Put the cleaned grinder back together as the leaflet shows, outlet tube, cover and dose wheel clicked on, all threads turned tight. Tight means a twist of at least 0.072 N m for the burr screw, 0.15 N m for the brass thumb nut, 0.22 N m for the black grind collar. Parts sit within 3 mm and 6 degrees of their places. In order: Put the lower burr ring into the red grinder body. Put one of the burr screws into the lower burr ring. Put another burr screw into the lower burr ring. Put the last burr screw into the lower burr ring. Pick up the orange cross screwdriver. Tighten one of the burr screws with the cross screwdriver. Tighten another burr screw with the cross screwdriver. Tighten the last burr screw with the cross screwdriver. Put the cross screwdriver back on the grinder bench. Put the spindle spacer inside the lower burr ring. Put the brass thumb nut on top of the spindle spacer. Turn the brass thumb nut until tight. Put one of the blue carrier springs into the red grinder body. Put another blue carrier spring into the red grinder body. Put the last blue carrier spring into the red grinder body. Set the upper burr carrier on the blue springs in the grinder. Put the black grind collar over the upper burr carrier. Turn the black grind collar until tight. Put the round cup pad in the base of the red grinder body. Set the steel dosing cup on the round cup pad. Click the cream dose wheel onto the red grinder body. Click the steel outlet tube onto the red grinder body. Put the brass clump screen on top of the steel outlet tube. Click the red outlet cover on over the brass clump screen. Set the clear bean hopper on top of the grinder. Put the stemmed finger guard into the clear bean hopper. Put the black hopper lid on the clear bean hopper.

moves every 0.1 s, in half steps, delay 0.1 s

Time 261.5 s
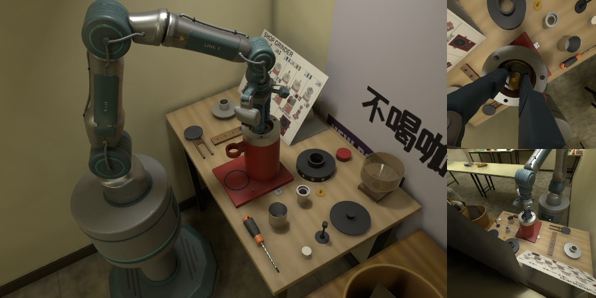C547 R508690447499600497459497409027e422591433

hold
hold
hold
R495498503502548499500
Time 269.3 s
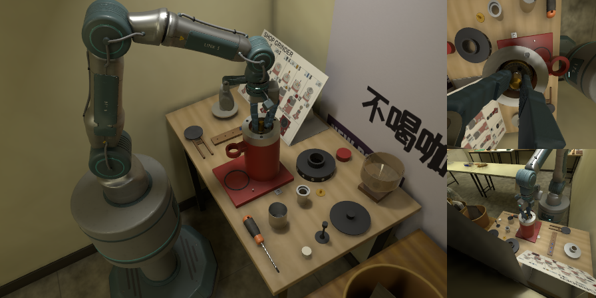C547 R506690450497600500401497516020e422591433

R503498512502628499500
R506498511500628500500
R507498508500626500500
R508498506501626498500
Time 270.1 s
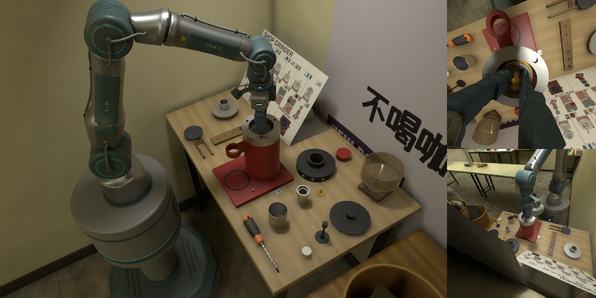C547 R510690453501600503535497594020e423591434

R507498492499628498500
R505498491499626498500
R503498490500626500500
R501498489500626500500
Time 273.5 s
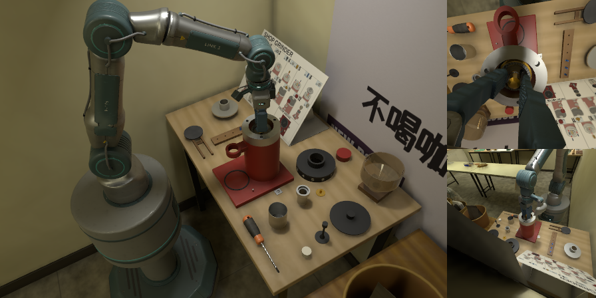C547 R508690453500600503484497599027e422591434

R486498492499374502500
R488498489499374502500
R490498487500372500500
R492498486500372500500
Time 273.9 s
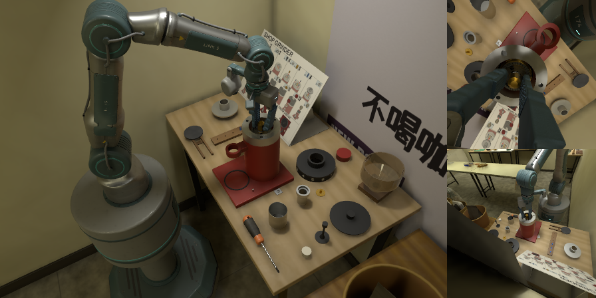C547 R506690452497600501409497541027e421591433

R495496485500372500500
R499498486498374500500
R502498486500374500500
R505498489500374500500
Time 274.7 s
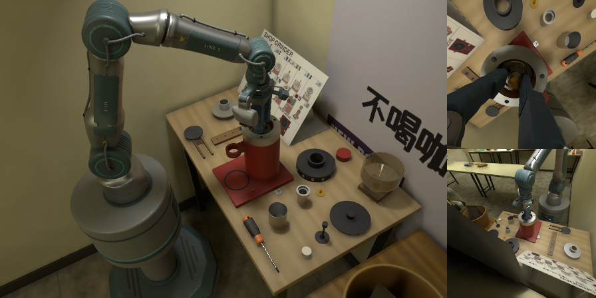C547 R508690447499600497458497409027e422591433

hold
hold
hold
hold
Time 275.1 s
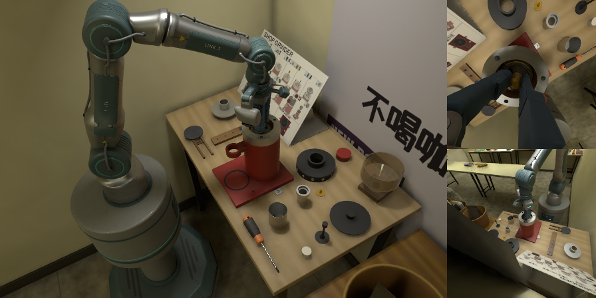C547 R508690448499600497459496409020e422591433

hold
R495498503502550499500
R490498507502598499500
R489498509500626500500
R491498511500626500500
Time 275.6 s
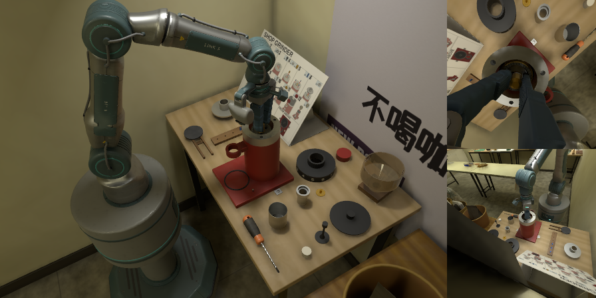C547 R507690448498600497432497426020e422591433

R494498513500628500500
R497498514502628501500
R500498512502628500500
R501498512502626500500
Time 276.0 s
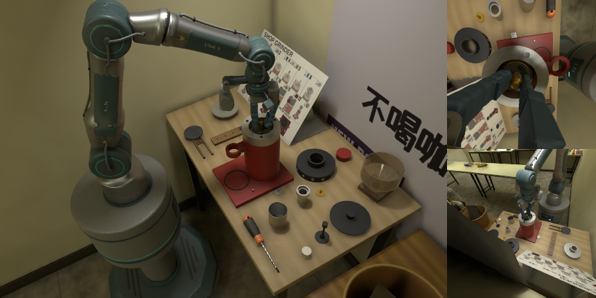C547 R506690450497600499400497506020e422591434

R503498512500626500500
R506498511500626500500
R507498508502628499500
R509498504501628498500
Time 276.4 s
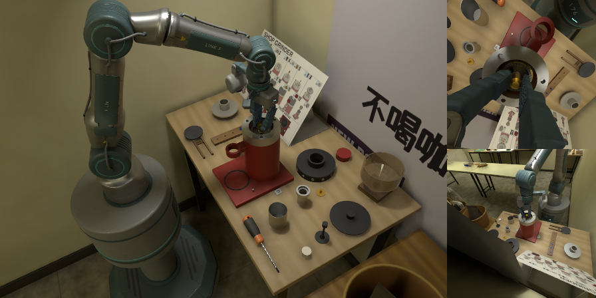C547 R507690452497600502440497580020e422591434

R510498502501628498500
R510498500500626500500
R510498498500626500500
R509498496500626498500
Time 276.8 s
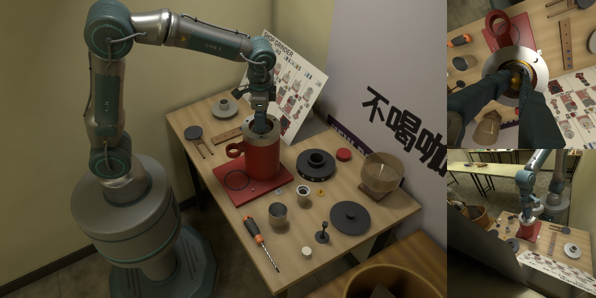C547 R510690453500600503524497597020e423591434

R507498492499628498500
R505498491499628498500
R503498490500628500500
R501498489500626500500
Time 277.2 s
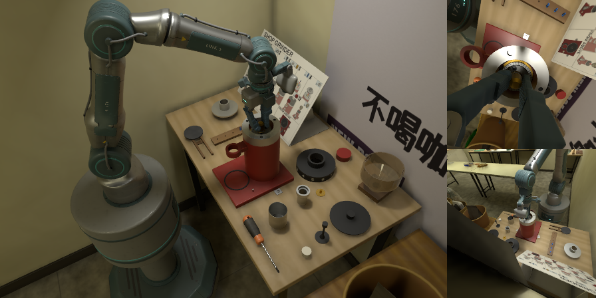C547 R511690451503600502590497543020e423591433

R498498489500626500500
R496498490498626500500
R492498490498628502500
R491498491500620500500
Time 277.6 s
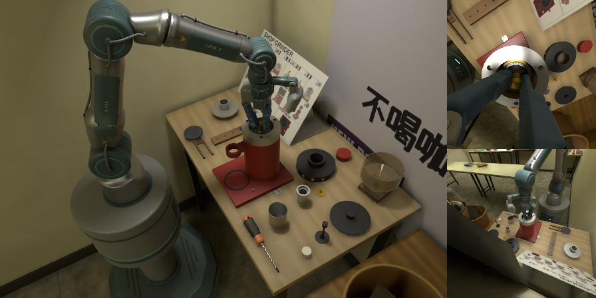C547 R512690449503600499591496458020e423591433

R494498495500578500500
R496498499500532500500
hold
hold
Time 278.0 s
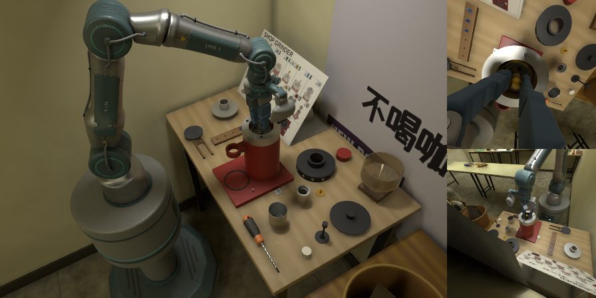C547 R511690448502600497554496416020e422591433

R497498501500500500510
R497498501500500500507
hold
R497498501
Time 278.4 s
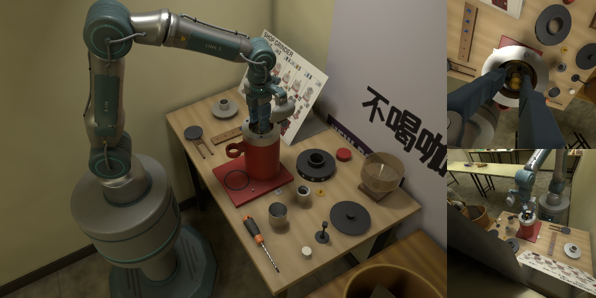C547 R511690448502600497554496416030e422591433

hold
R498498499
R501498498500492500500
R504498500500452500500
R507496507500406500500
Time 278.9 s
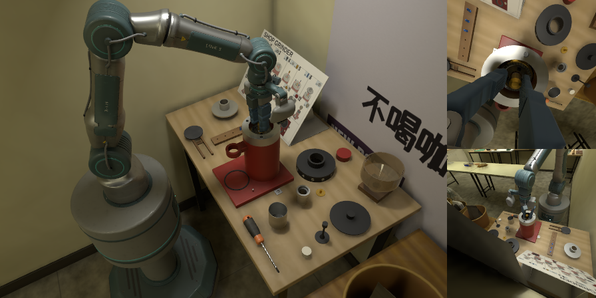C547 R511690448502600497557497418027e423591433

R507496511500378500500
R503498513500372500500
R500498513500372500500
R498498515500374500500
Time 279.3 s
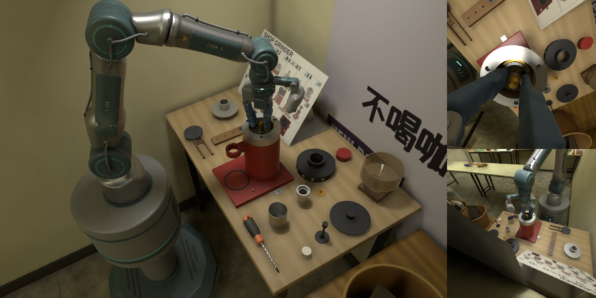C547 R512690449503600499597497475027e423591434

R494498514502374500500
R492498513502372500500
R489498511500372500500
R486498509500374500500
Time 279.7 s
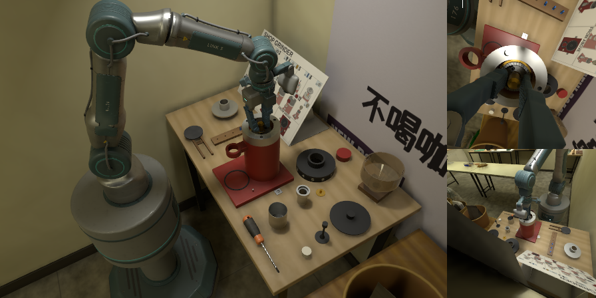C547 R512690452502600502581497559027e423591434

R484498506500374500500
R483496503502372499500
R483496499502372499500
R484498497500374500500
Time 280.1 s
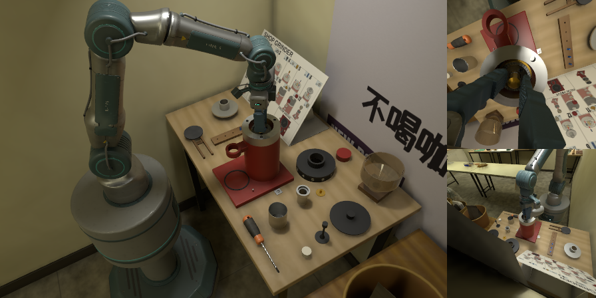C547 R509690454500600503506497600027e422591434

R485498494500374500500
R487498490499372502500
R489498488499372502500
R493498487500374500500
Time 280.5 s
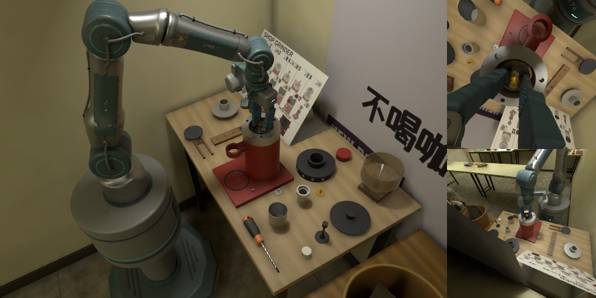C547 R506690452497600502420497559027e421591434

R495498487500374500500
R497496484499374498500
R501498486500372498500
R504498486500372500500
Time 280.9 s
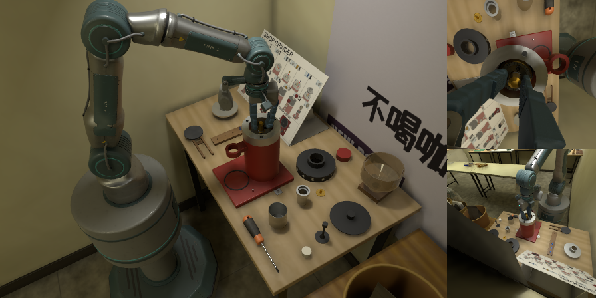C547 R506690450497600500401497487027e421591433

R506498489498372499500
R508498491498382499500
R506498497499422499500
R503498501500468500472
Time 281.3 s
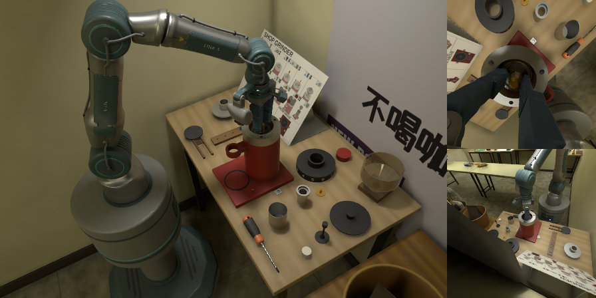C547 R507690447498600497446497416027e421591433

hold
hold
hold
hold
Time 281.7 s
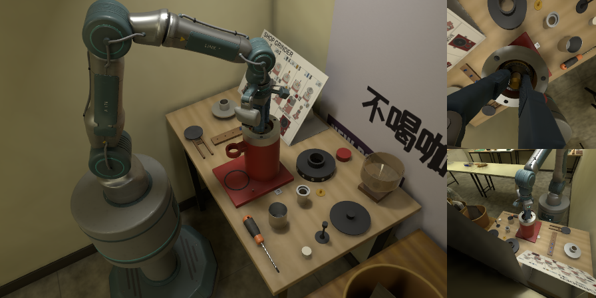C547 R508690448499600497458497409021e422591433

hold
hold
hold
R495496503500544500500
R492498506500590500500
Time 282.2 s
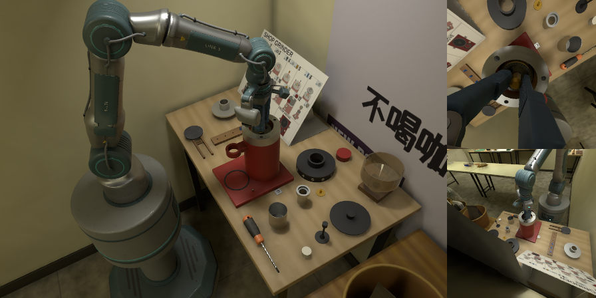C547 R508690448498600497457496410020e422591433

R491498508500616500500
R492498509501618499500
R494498511501618498500
R495498511500618500500
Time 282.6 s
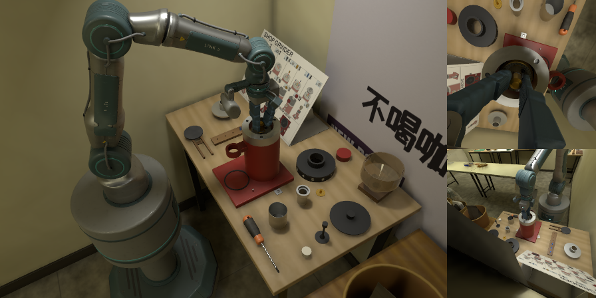C547 R506690449497600499403497476020e422591433

R497498512500618500500
R500498512502618500500
R502498512502618500500
R504498509502618499500
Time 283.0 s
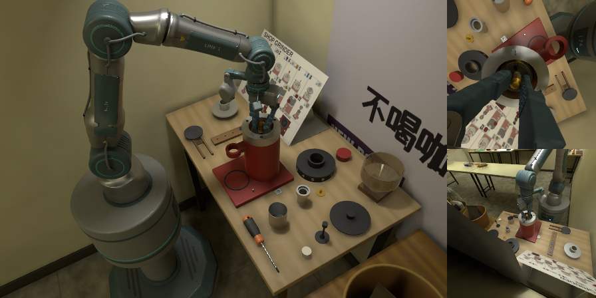C547 R507690451497600501411497546020e422591434

R506498508500618500500
R507498507500620500500
R508498505500620500500
R509498504501618498500
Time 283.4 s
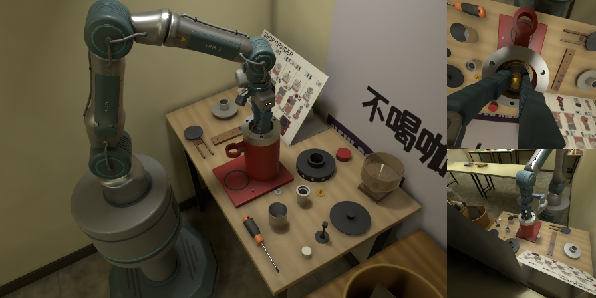C547 R508690453499600503474497596020e422591434

R508498499500618498500
R508498498500610498500
R504498499500572500500
R500498500500530500500
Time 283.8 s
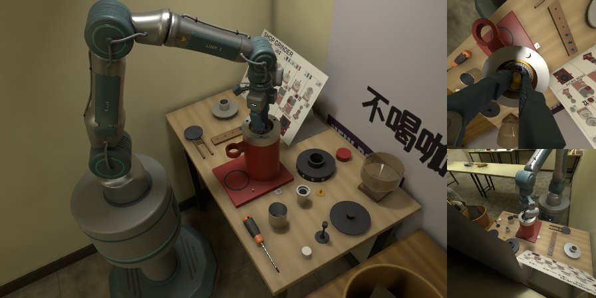C547 R510691452501600503552497586020e423591434

hold
hold
R501498497500548500500
R500498493500596500500
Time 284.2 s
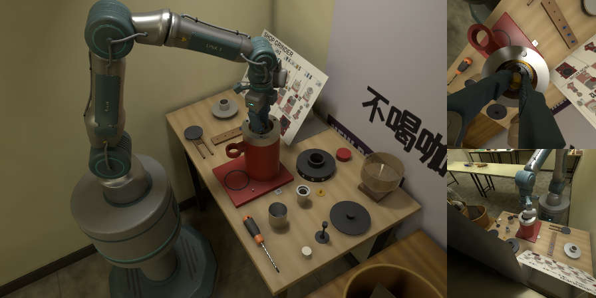C547 R511691452501600503555497584020e423591434

R500498490500624500500
R498498490498626499500
R497498489498626499500
R494498490500628500500
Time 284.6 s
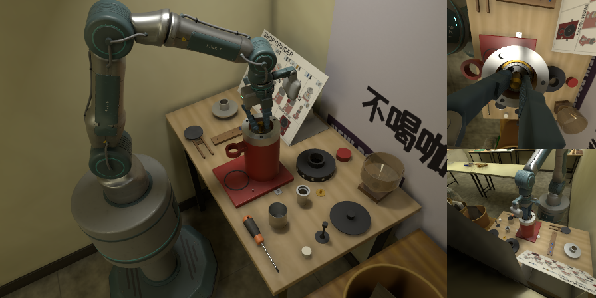C547 R512691451503600501599496516021e423591433

R490498490500628500500
R488498490500620500500
R489498494498580501500
hold
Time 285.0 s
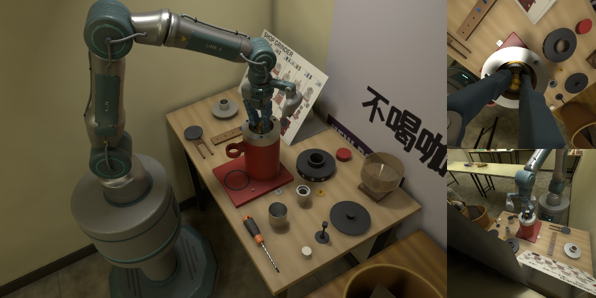C547 R511691448503600498576496435021e422591433

hold
hold
R493498501501530501500
R492498500501554501500
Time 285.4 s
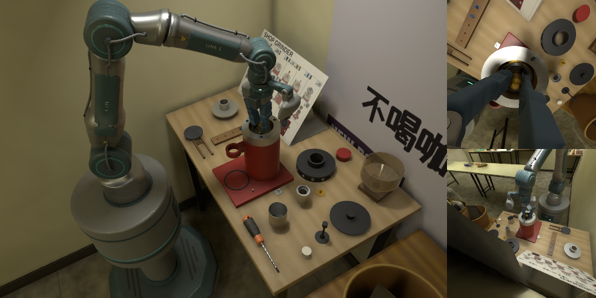C547 R511691448503600497570496428020e422591433

R490498499501546501500
R493498502500520500500
hold
hold
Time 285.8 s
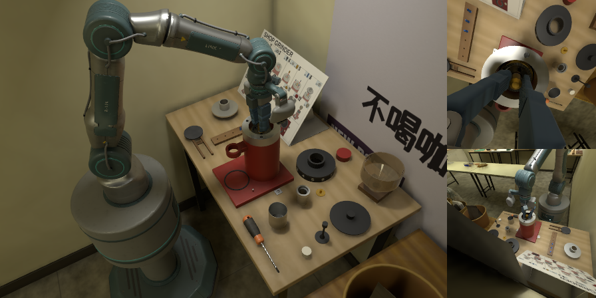C547 R511691448502600497554496416020e422591433

R495498504500500500510
R495498504500500500507
hold
hold
hold
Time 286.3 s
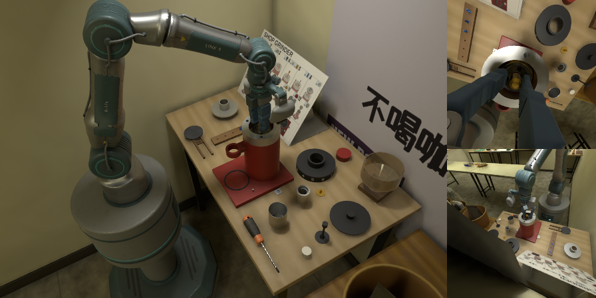C547 R511691448503600497553496416027e422591433

hold
R497490501
R499480497499498502500
R497458505496490502500
R492446516493476503500
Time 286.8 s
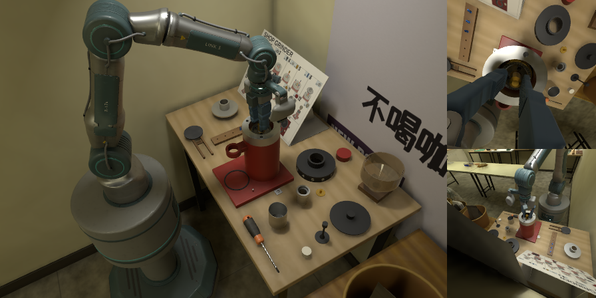C547 R511688448502600497554496416027e422591433

R481452540486452507500
R472470559478430514500
R471492567471414518500
R473504561470410521500
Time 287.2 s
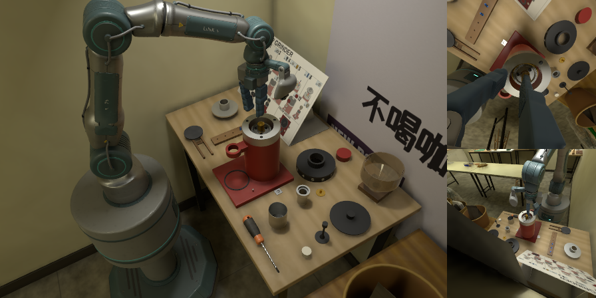C547 R506681458499598483585492448027e421591438

R474512552470408524500
R476516547472408527497
R479520542472408529500
R482522539472410530496
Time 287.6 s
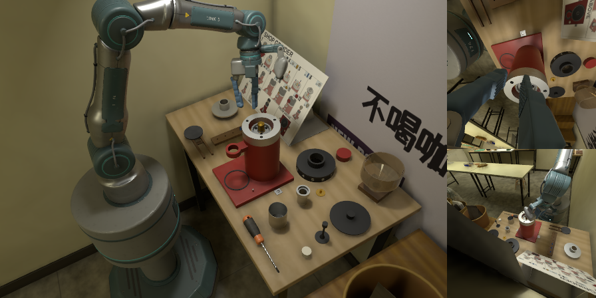C547 R502684468500592462599505511024e425594447

R483524536472412531500
R485524533473414533500
R487526529472414535500
R487526528468416536500
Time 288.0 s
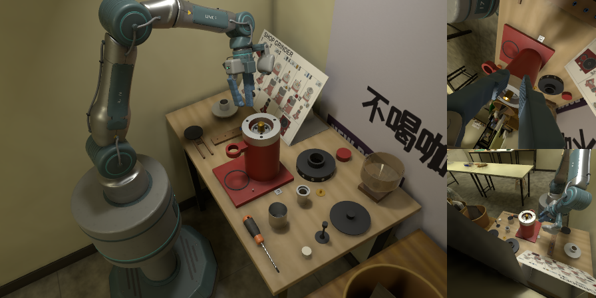C547 R500688474507585447578529556023e426596453

R489528527468418537497
R490528526468420536500
R491528524468422536500
R492528524466422536500
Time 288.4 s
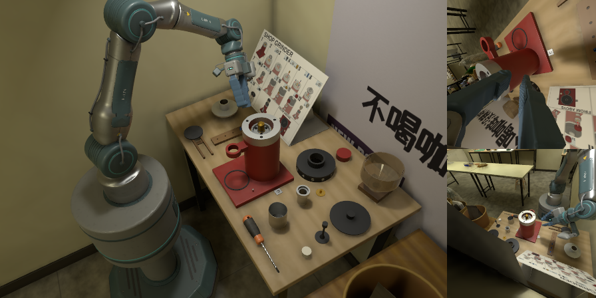C547 R498695481522573436519561577020e426599463

R492528524464424538500
R493530523462426537497
R494530521462430537500
R494532519460430535500
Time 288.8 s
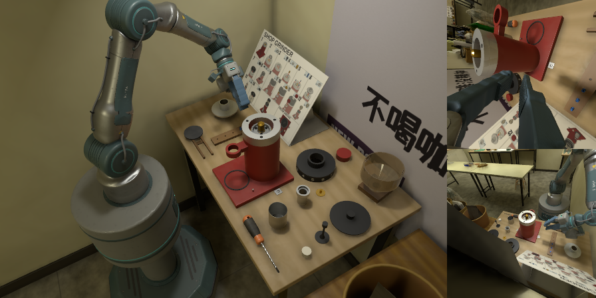C547 R496701486539564433466577554017e425602470

R496532519460432536500
R494532518457432535500
R495534520456434533500
R495534519457436532500
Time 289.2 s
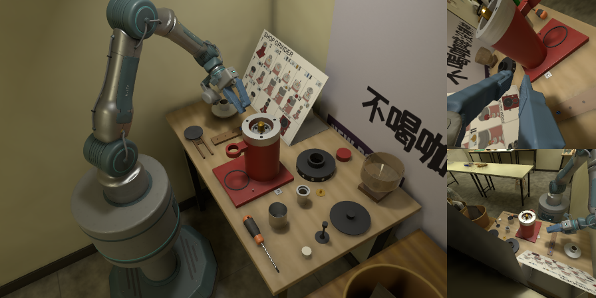C547 R496707489553556436435575512017e424604475

R496536519455438530500
R496538520454438529500
R494540519452440527500
R494542520452440526500
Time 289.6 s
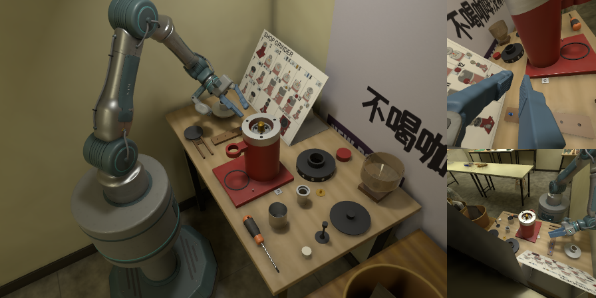C547 R495716495570548447428552453017e423607482

R495544516451442525500
R496546518452444524500
R495550517455448521500
R494552517457452518500
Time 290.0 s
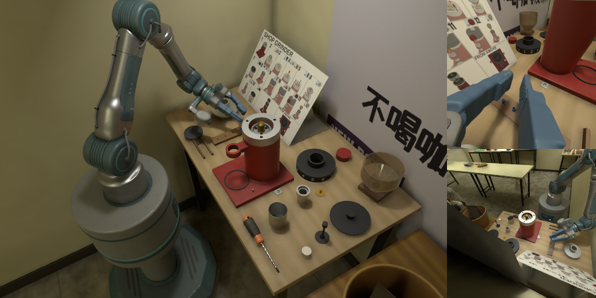C547 R494725498579545459445522419017e423611486

R495544512466460513500
R496532508475470510500
R497518504487482505500
R497508503492492503500
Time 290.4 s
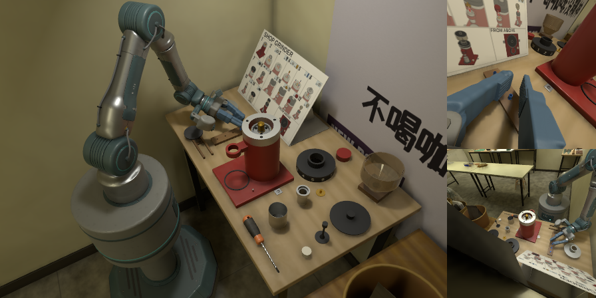C547 R494733501585543469467498406017e424616492

R498502501
hold
hold
hold
hold
